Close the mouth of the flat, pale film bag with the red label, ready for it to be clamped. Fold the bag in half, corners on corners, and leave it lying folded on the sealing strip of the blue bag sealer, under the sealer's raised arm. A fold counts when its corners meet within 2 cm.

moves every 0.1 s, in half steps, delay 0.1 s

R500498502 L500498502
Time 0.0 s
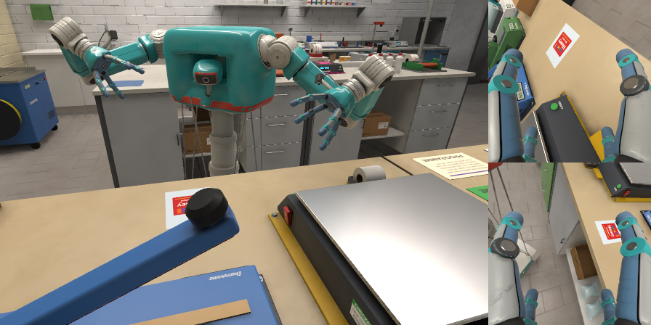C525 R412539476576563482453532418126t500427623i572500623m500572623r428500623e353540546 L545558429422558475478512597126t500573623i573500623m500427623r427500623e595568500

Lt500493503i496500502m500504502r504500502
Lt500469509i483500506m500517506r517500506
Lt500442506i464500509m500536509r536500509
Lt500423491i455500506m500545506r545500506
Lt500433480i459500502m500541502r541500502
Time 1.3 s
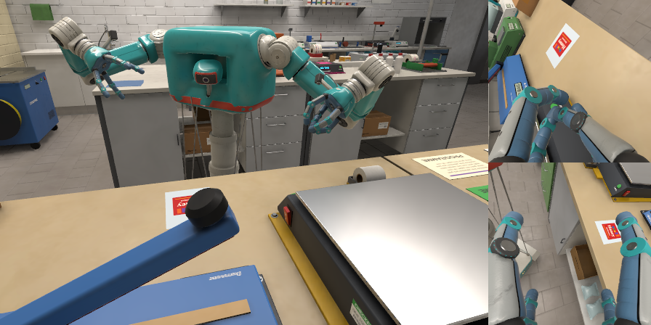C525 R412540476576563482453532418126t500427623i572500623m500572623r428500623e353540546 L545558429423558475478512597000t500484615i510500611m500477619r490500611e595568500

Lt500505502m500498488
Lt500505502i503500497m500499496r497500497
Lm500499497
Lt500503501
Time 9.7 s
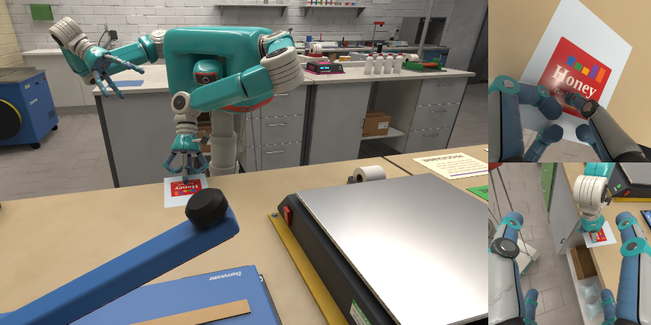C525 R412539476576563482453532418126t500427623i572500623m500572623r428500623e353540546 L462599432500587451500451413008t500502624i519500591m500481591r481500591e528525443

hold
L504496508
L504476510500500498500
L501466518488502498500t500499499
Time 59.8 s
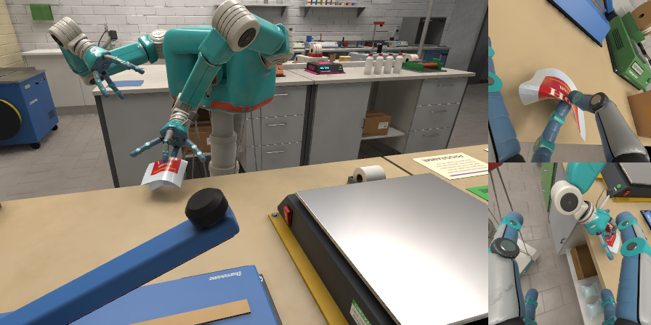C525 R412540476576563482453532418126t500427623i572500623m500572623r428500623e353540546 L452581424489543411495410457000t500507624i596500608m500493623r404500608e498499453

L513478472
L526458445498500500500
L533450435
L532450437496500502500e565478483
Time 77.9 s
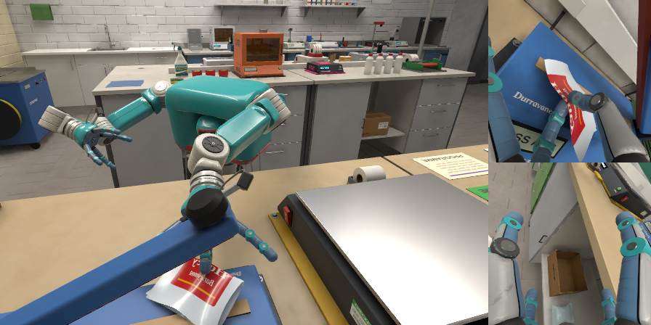C525 R402589460589540479473512404126t500427623i572500623m500572623r428500623e357600536 L490576326507537407503407463000t500507624i596500608m500493623r404500608e519551440

L508464510490506500500
L508464508488506500500
L508464506488506500500
L512462502490506500500
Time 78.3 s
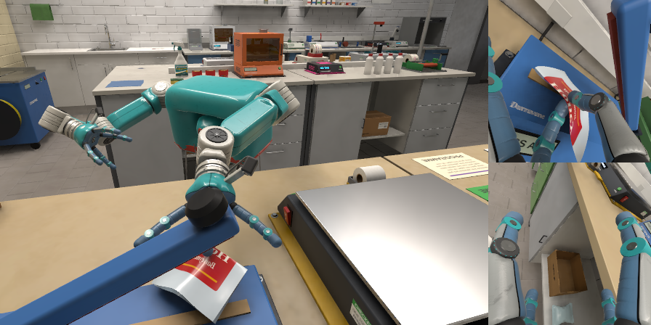C525 R402589460589540479473512404126t500427623i572500623m500572623r428500623e357600536 L491569328503530405501405470000t500507624i596500608m500493623r404500608e525545441

L514462499490506500500
L516466493490504502500
L521478483490504502500
L525492473490502500500
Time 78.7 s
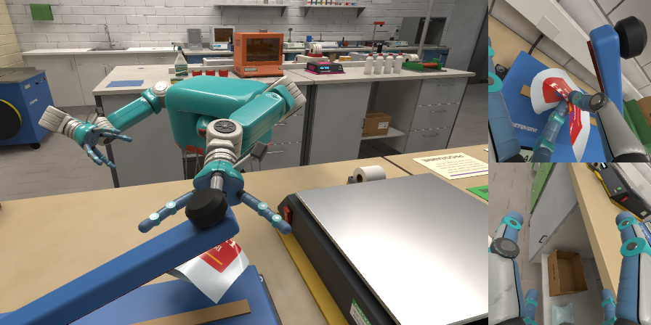C525 R402589460589540479473512404126t500427623i572500623m500572623r428500623e357600536 L494562326499523403500403477000t500507624i596500608m500493623r404500608e529543442

L525500467492502500500
L523500467492502500500
L525500467492502502500
L525502469494502502500
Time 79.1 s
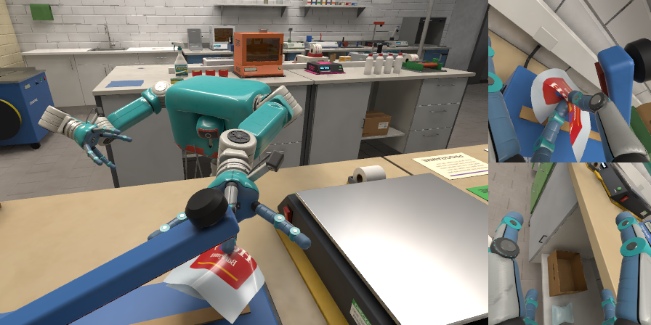C525 R402589460589540479473512404126t500427623i572500623m500572623r428500623e357600536 L499562319498517401499401483000t500507624i596500608m500493623r404500608e527549440

L515502481496500500500
hold
L502494502
hold
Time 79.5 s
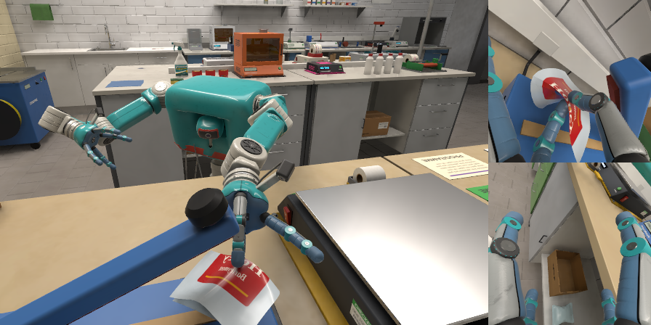C525 R402589460589540479473512404126t500427623i572500623m500572623r428500623e357600536 L502563315497515401500401485000t500507624i596500608m500493623r404500608e521557439

L502496502
hold
hold
hold
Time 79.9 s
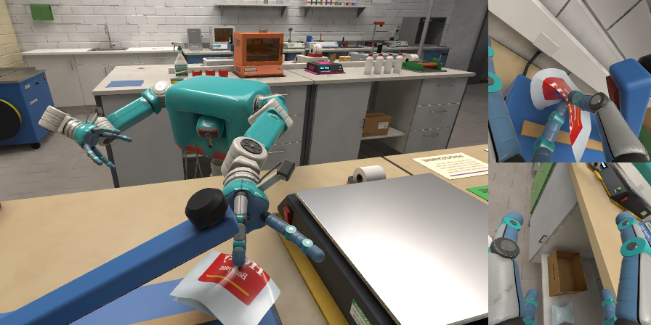C525 R402589460589540479473512404126t500427623i572500623m500572623r428500623e357600536 L502563315497515401500401485000t500507624i596500608m500493623r404500608e521557439

L500506502
L500516504
L496520508504500500500
L492516512508498500500
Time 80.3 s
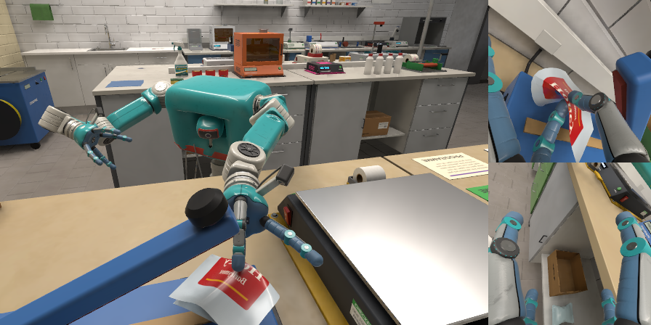C525 R402589460589540479473512404126t500427623i572500623m500572623r428500623e357600536 L502565316498515401500401485000t500507624i596500608m500493623r404500608e522557439

L487514516510496500500
L487514514510496500500
L485514513510496500500
L483514513510498500500
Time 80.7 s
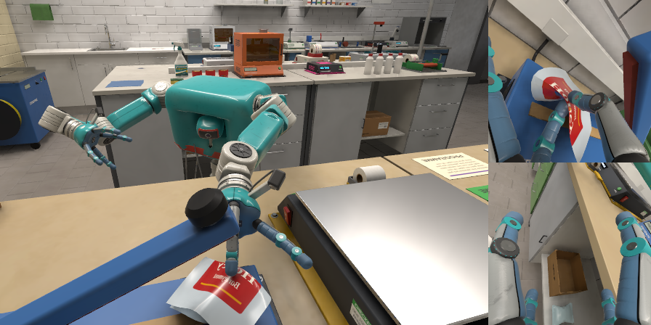C525 R402589460589540479473512404126t500427623i572500623m500572623r428500623e357600536 L499569318500522402500402478000t500507624i596500608m500493623r404500608e523555439

L484512511510498500500
L484510511512496498500
L482512511512496498500
L482510509512496500500
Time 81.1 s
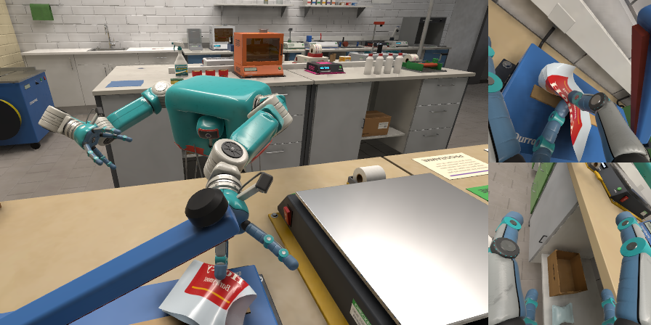C525 R402589460589540479473512404126t500427623i572500623m500572623r428500623e357600536 L495573320502530405501405470000t500507624i596500608m500493623r404500608e521555439

L484510509512496500500
L484510509510496500500
L492506508506498500500
L498500504
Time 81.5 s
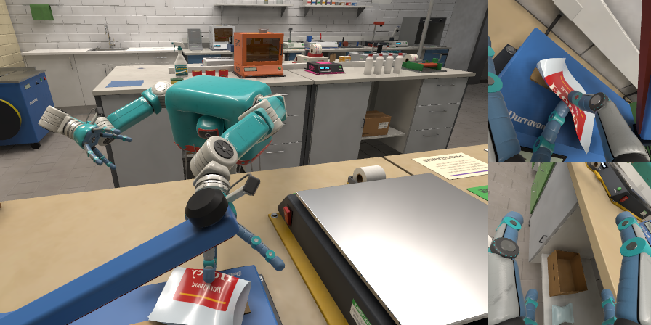C525 R402589460589540479473512404126t500427623i572500623m500572623r428500623e357600536 L492576322505537407502407463000t500507624i596500608m500493623r404500608e515558440

hold
hold
hold
hold
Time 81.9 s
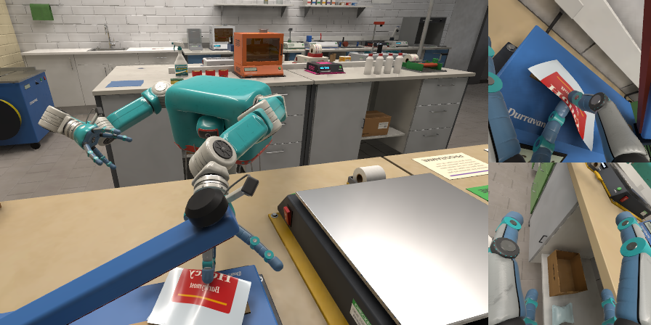C525 R402589460589540479473512404126t500427623i572500623m500572623r428500623e357600536 L492576322505538408502407462000t500507624i596500608m500493623r404500608e514558440

hold
hold
L502488500
L502484498
L502488500
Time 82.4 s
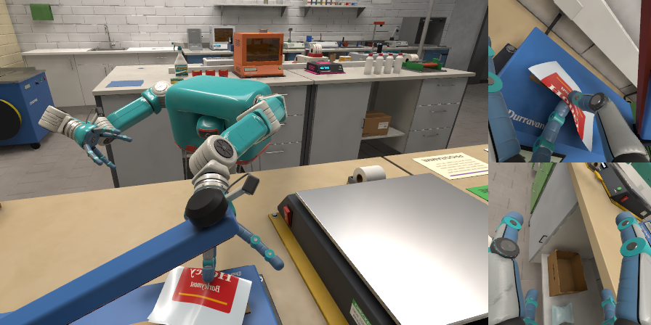C525 R402589460589540479473512404126t500427623i572500623m500572623r428500623e357600536 L492575322505538407502407462000t500507624i596500608m500493623r404500608e513558440

hold
hold
hold
Lt500503499m500496500
Lt500508499m500494500
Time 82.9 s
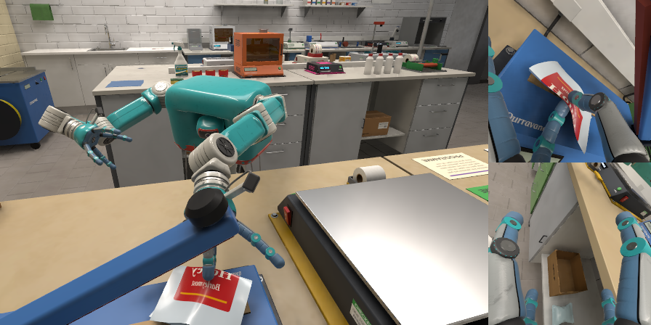C525 R402589460589540479473512404126t500427623i572500623m500572623r428500623e357600536 L492574322505538408502407462000t500507624i596500608m500493623r404500608e511560440

Lt500508499m500494500
Lt500509499m500494500
Lt500512500m500494500
Lt500513501m500494500
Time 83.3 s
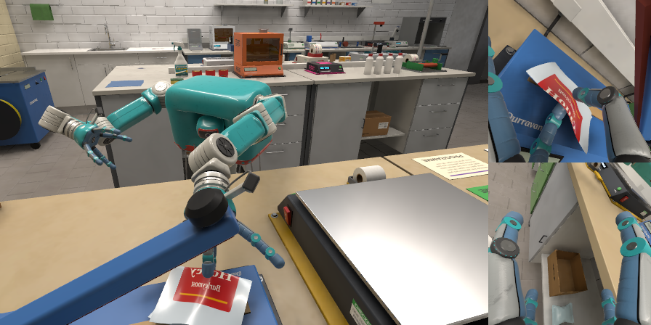C525 R402589460589540479473512404126t500427623i572500623m500572623r428500623e357600536 L492574322505538407502407462014t500515622i596500608m500488623r404500608e511560440

Lt500513501m500493500
Lm500492501
Lm500493501
hold
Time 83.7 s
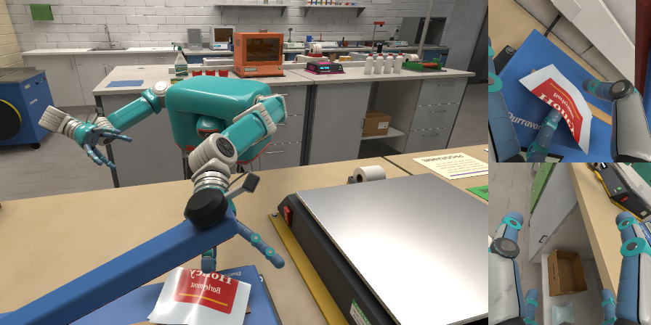C525 R402589460589540479473512404126t500427623i572500623m500572623r428500623e357600536 L492574322505538408502407462036t500530623i596500608m500480623r404500608e511560440

Lm500493500
Lm500492500
Lm500491500
Lm500490501
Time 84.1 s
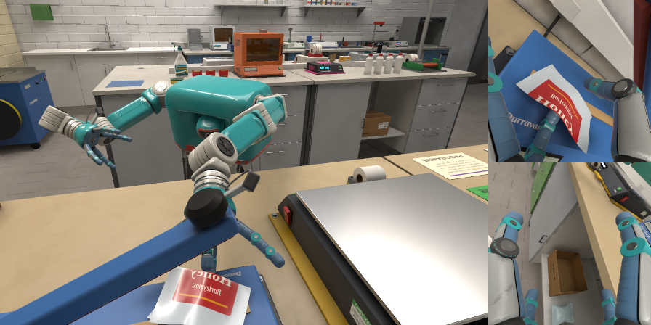C525 R402589460589540479473512404126t500427623i572500623m500572623r428500623e357600536 L492574322505538407502407463041t500531623i596500608m500477622r404500608e511560440

Lm500489502
L498500502m500489503
L494494510500502500500m500491503
L497500524500500500500m500493502
L507504532m500495502
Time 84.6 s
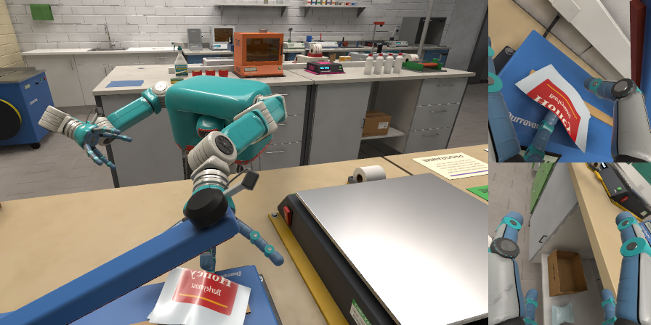C525 R402589460589540479473512404126t500427623i572500623m500572623r428500623e357600536 L491573322504538407502407462045t500531623i596500608m500473623r404500608e513557440

L509506532m500499501e546448508
L505504530m500500501
L503498530m500503499
L503496530m500505498
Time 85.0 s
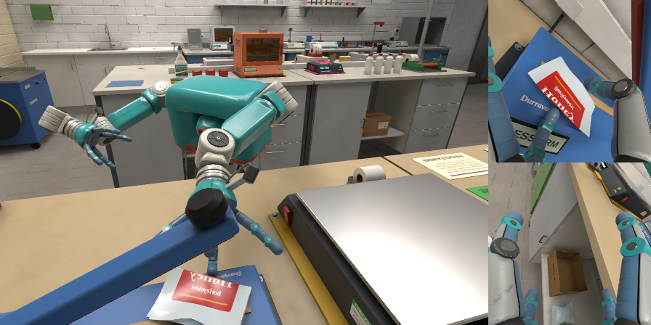C525 R402589460589540479473512404126t500427623i572500623m500572623r428500623e357600536 L492574329505538407502407462046t500531623i596500608m500472625r404500608e525545441

L503496530m500503498
L503496530m500501499e530486505
L501494530m500499500e532492505
L501496530
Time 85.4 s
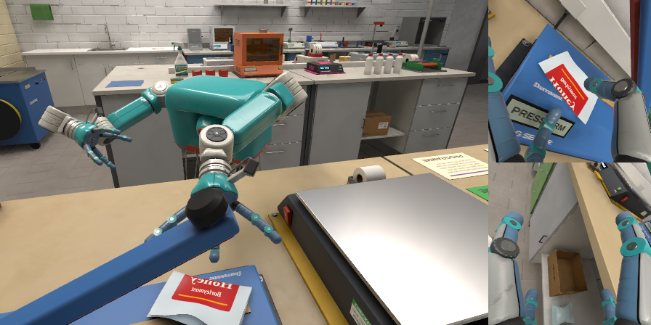C525 R402589460590540479473512404126t500427623i572500623m500572623r428500623e357600536 L492574335505537407502407463042t500531623i596500608m500476623r404500608e531540443

L501496530
L501496520
hold
hold
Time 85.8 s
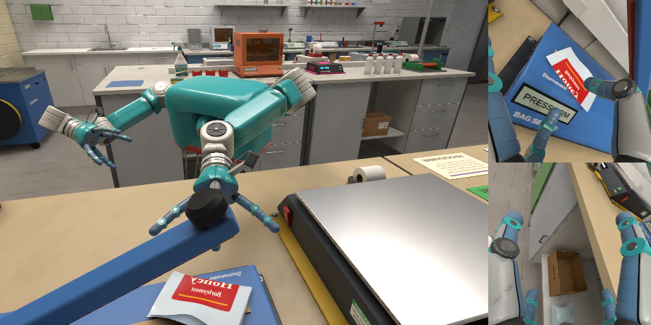C525 R402589460589540479473512404126t500427623i572500623m500572623r428500623e357600536 L492574340505537407502407463043t500531623i596500608m500475623r404500608e536538444

hold
L500472494
L501450482496504500500
L495450466488510502500
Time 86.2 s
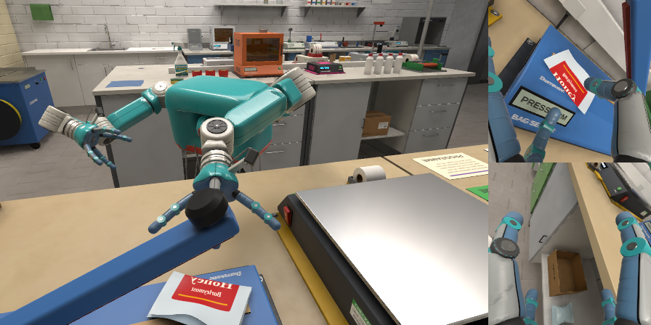C525 R402589460589540479473512404126t500427623i572500623m500572623r428500623e357600536 L492571339504537407502407463043t500531623i596500608m500475623r404500608e535538444

L490466452482514501500
L486476443480516499500
L486476447480514499500
L493482468486508501500
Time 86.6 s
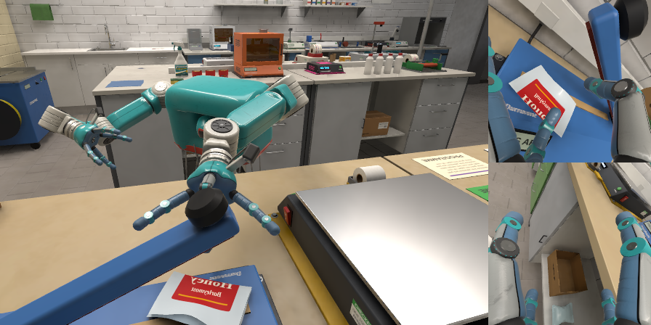C525 R402589460589540479473512405126t500427623i572500623m500572623r428500623e357600536 L490564328495526403499403474043t500531623i596500608m500475623r404500608e531542442

L498490490494504502500
hold
hold
L500498502t500491500m500491500
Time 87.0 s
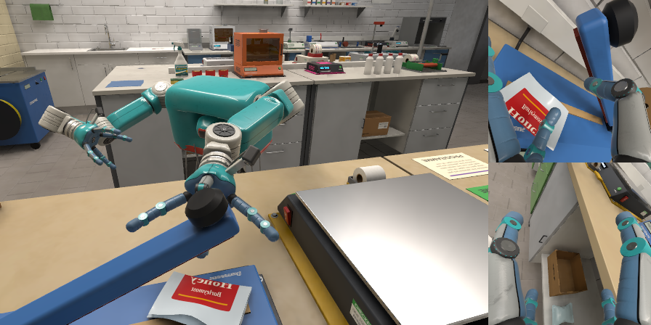C525 R402589460589540479473512404126t500427623i572500623m500572623r428500623e357600536 L489563325492522403499402479043t500531623i596500608m500475623r404500608e528545441

Lt500492503m500486502
Lt500492503m500486503
Lt500489501m500486502
Lt500486498m500487500
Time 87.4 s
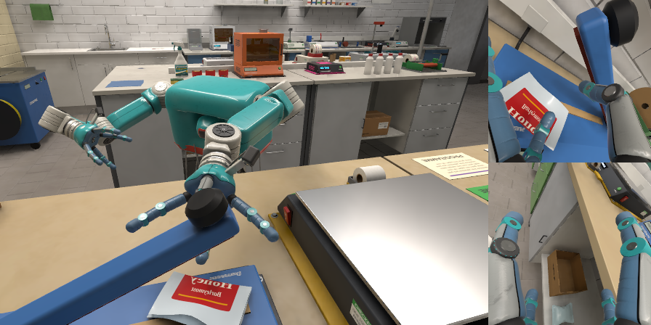C525 R402589460589540479473512404126t500427623i572500623m500572623r428500623e357600536 L489563325492521403499402479047t500523626i596500608m500462625r404500608e528545441

Lm500489499
Lm500490498
Lm500490498
hold
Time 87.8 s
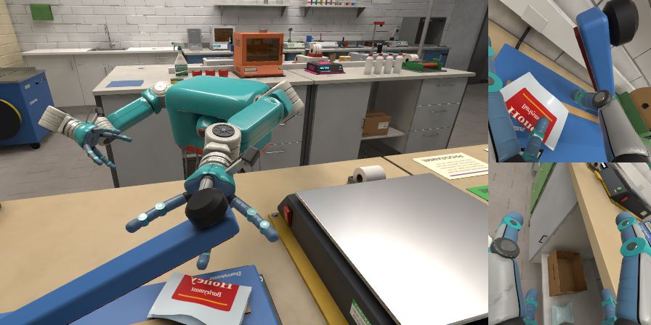C525 R402589460589540479473512404126t500427623i572500623m500572623r428500623e357600536 L489563325492521403499402479047t500510624i596500608m500450624r404500608e528546441

hold
hold
hold
hold
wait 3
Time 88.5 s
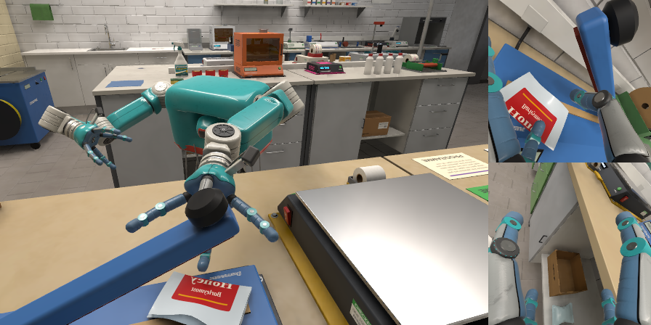C525 R402589460589540479473512404126t500427623i572500623m500572623r428500623e357600536 L489563325492521403499402479053t500510623i596500608m500444623r404500608e528545441

L500480494498500500500
L500468488496500500500
L500474492
hold
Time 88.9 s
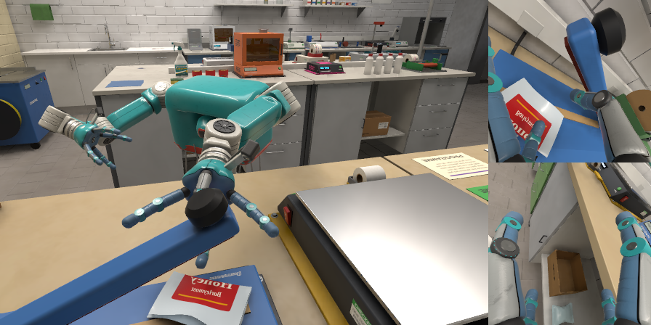C525 R402589460589540479473512404126t500427623i572500623m500572623r428500623e357600536 L489559324492520402498402480053t500510623i596500608m500444623r404500608e526546441

hold
hold
Lt500494498m500494500
hold
Lm500494500
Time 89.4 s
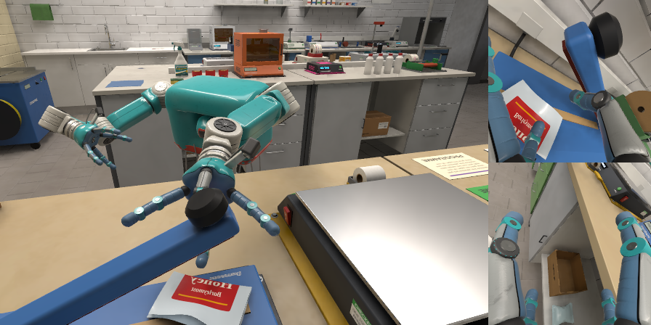C525 R402589460589540479473512404126t500427623i572500623m500572623r428500623e357600536 L489559323492520402498402480052t500507623i596500608m500441623r404500608e525546441

Lm500494500
Lm500495500
Lm500495500
Lm500495499
Lm500494499
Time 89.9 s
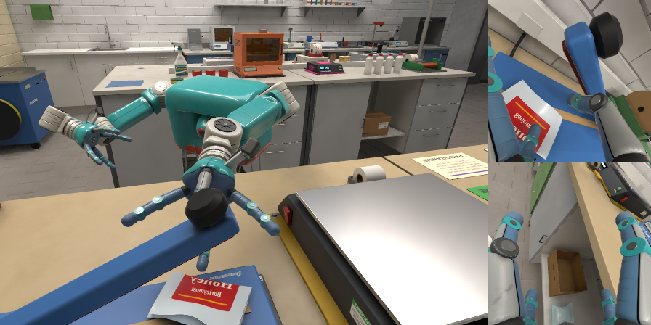C525 R402589460589540479473512404126t500427623i572500623m500572623r428500623e357600536 L489559323492520402498402480058t500504621i596500608m500433623r404500608e525546441

Lm500494499
Lm500495499
Lm500495499
Lm500495498
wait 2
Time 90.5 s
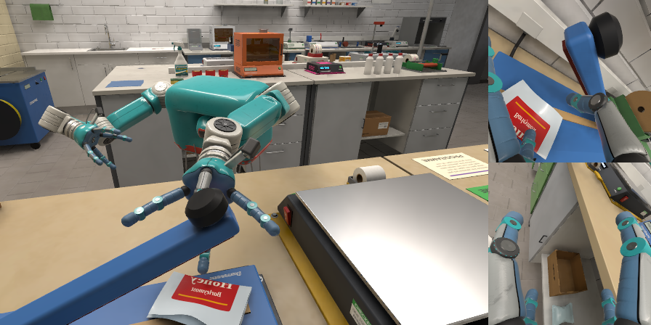C525 R402589460589540479473512404126t500427623i572500623m500572623r428500623e357600536 L489559323492520402498402480068t500504622i596500608m500422621r404500608e525546441

hold
Lm500499500
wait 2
L500504498
L498512496
L498516496
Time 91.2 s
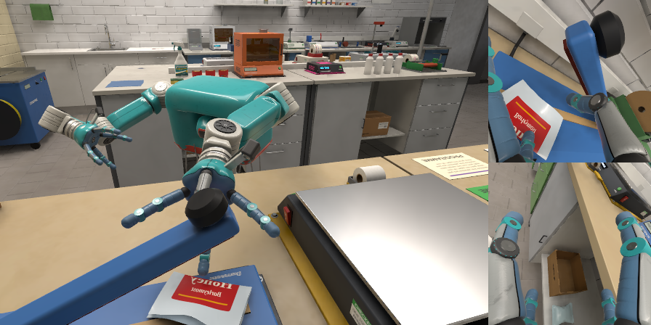C525 R402589460589540479473512404126t500427623i572500623m500572623r428500623e357600536 L489560323492520402498402480070t500504621i596500608m500421620r404500608e525547441

L498514496
L498506490498500500500
L501500486
L499498484498500500500
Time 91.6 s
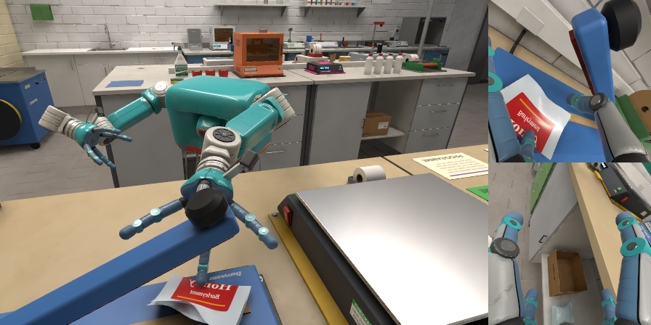C525 R402589460589540479473512404126t500427623i572500623m500572623r428500623e357600536 L488562321492519402498402481069t500504622i596500608m500422621r404500608e522550440

L501498484
L502498490498500500500
hold
R502496502
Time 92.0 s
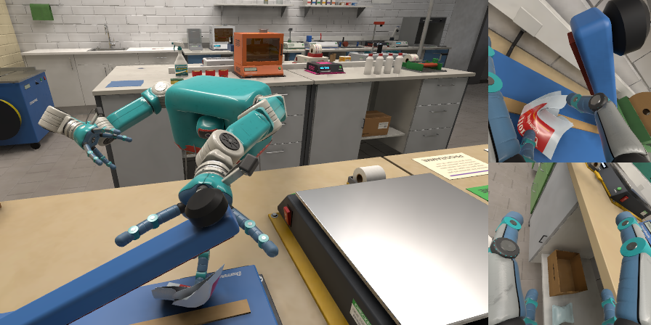C525 R402589460589540479473512404126t500427623i572500623m500572623r428500623e357600536 L488562318492518402498402482068t500504622i596500608m500423621r404500608e514558440

hold
hold
hold
hold
hold
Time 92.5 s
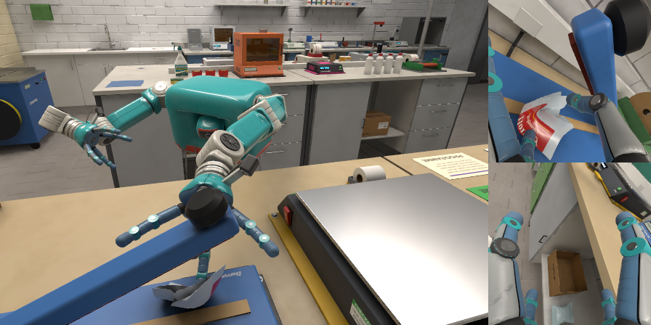C525 R402589461589540479473512404126t500427623i572500623m500572623r428500623e357600536 L488562318492518402498402482068t500504622i596500608m500423621r404500608e514558440

hold
hold
hold
hold
hold
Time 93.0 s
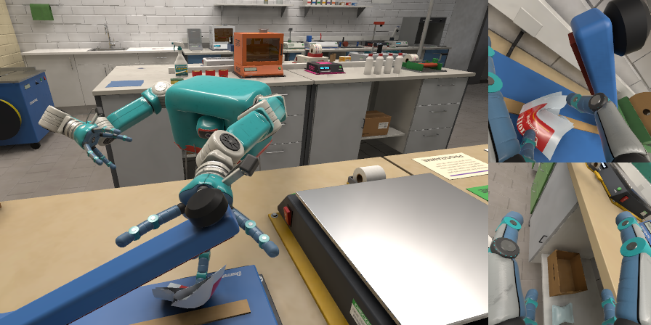C525 R402589460589540479473512404126t500427623i572500623m500572623r428500623e357600536 L488562318492518402498402482068t500504622i596500608m500423621r404500608e514558440

hold
hold
hold
hold
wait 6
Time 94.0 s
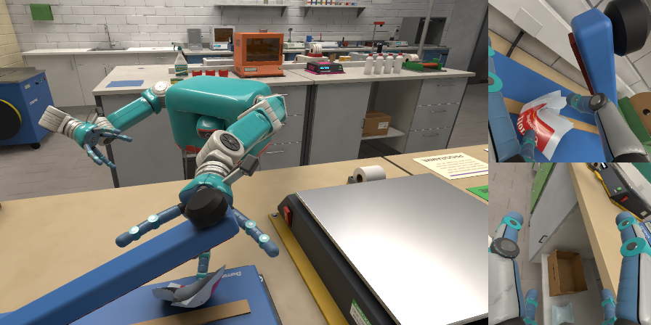C525 R402589460589540479473512404126t500427623i572500623m500572623r428500623e357600536 L488562318492518402498402482068t500504622i596500608m500423621r404500608e514558440

hold
hold
hold
hold
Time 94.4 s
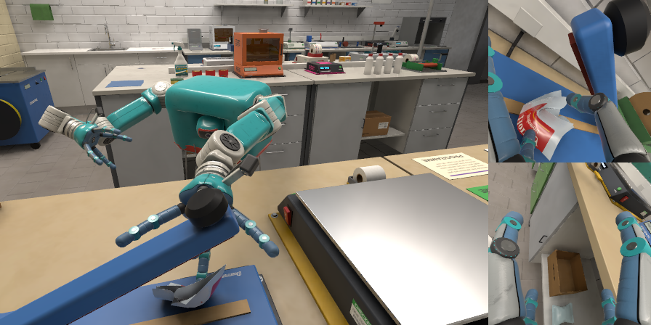C525 R402589460589540479473512404126t500427623i572500623m500572623r428500623e357600536 L488562318492518402498402482068t500504622i596500608m500423621r404500608e514558440

hold
hold
hold
hold
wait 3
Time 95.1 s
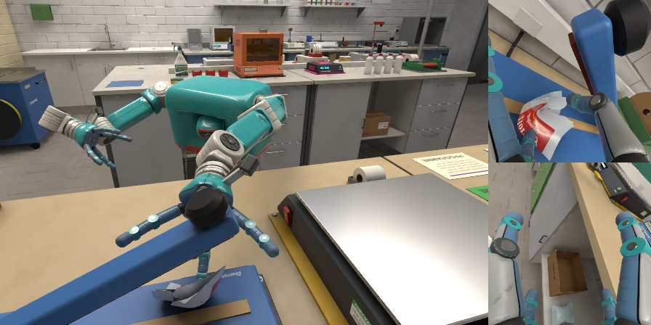C525 R402589460589540479473512404126t500427623i572500623m500572623r428500623e357600536 L488562318492518402498402482068t500504622i596500608m500423621r404500608e514558440

hold
hold
hold
hold
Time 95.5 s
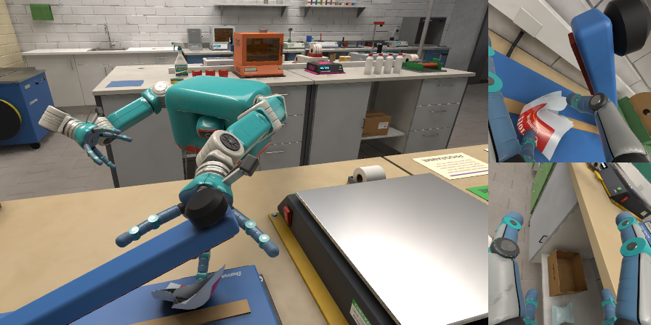C525 R402589460589540479473512404126t500427623i572500623m500572623r428500623e357600536 L488562318492518402498402482068t500504622i596500608m500423621r404500608e514558440

hold
hold
hold
hold
hold
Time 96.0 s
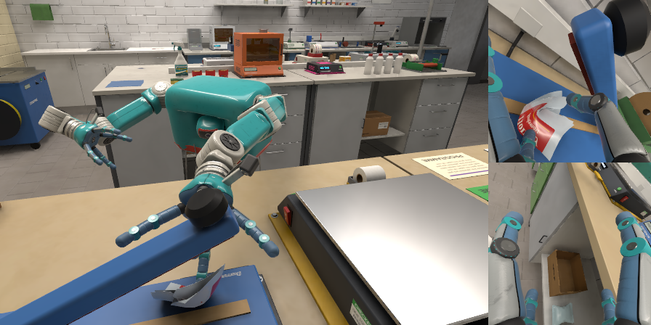C525 R402589460589540479473512404126t500427623i572500623m500572623r428500623e357600536 L488562318492518402498402482068t500504622i596500608m500423621r404500608e514558440

hold
hold
hold
hold
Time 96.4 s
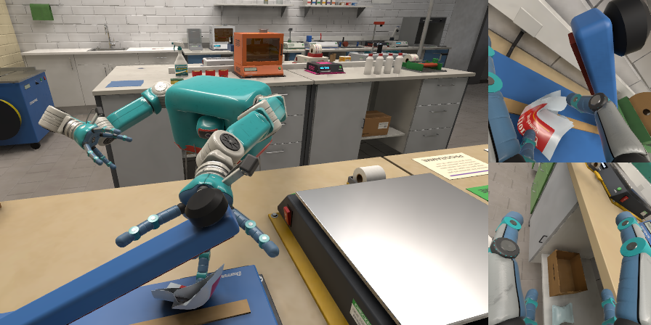C525 R402589460589540479473512404126t500427623i572500623m500572623r428500623e357600536 L488562318492518402498402482068t500504622i596500608m500423621r404500608e514558440

hold
hold
hold
hold
